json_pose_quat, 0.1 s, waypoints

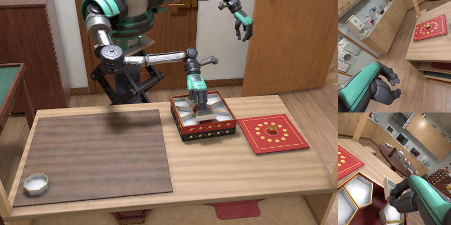R 616 -206 124, 21 -18 -96, 73 -63 28, 0, tips 15 40 124, 24 53 126, 6 54 125, -10 43 56, -22 41 51. L 508 310 220, 0 1 -100, -100 0 0, 13, tips 15 -33 124, 24 -60 125, 7 -61 125, -10 -40 66, -22 -39 60. Base. Camera 1262 -1233 965, -51 63 -59, 78 62 0
{"right": {"position": [0.616, -0.206, 0.124], "rotation": [0.127, 0.900, 0.413, 0.061], "gripper": 0.000, "thumb": [0.015, 0.040, 0.124], "index": [0.024, 0.053, 0.126], "middle": [0.006, 0.054, 0.125], "ring": [-0.010, 0.043, 0.056], "little": [-0.022, 0.041, 0.051]}, "left": {"position": [0.508, 0.310, 0.220], "rotation": [0.004, -0.706, 0.708, 0.002], "gripper": 0.013, "thumb": [0.015, -0.033, 0.124], "index": [0.024, -0.060, 0.125], "middle": [0.007, -0.061, 0.125], "ring": [-0.010, -0.040, 0.066], "little": [-0.022, -0.039, 0.060]}, "base": [0.000, 0.000, 0.000]}

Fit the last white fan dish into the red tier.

{"right": {"position": [0.622, -0.187, 0.117], "rotation": [0.127, 0.894, 0.425, 0.062], "thumb": [0.019, 0.059, 0.116], "index": [0.021, 0.041, 0.121], "middle": [0.005, 0.044, 0.120], "little": [-0.021, 0.041, 0.052]}, "left": {"position": [0.507, 0.310, 0.221], "gripper": 0.012, "thumb": [0.015, -0.034, 0.123], "middle": [0.006, -0.061, 0.125], "little": [-0.021, -0.039, 0.060]}}
